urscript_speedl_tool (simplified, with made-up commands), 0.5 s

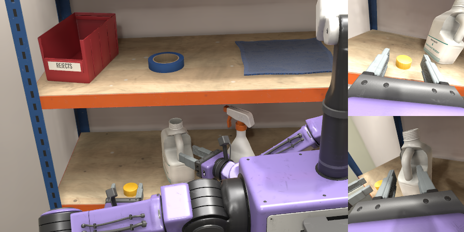R 0 833 1294, -69 5 73, 73 0 69, 47. L -193 909 1235, 6 0 100, 100 0 -6, 72. Camera 1807, -3 47 88, 100 6 0

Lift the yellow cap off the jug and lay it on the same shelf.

right: speedl(in_tool([-0.001, 0.000, -0.022, 0.00, 0.00, 0.00]), a=5)
right: rq_move(128)
left: speedl(in_tool([0.019, 0.000, -0.031, 0.00, 0.00, 0.00]), a=5)
left: rq_move(60)
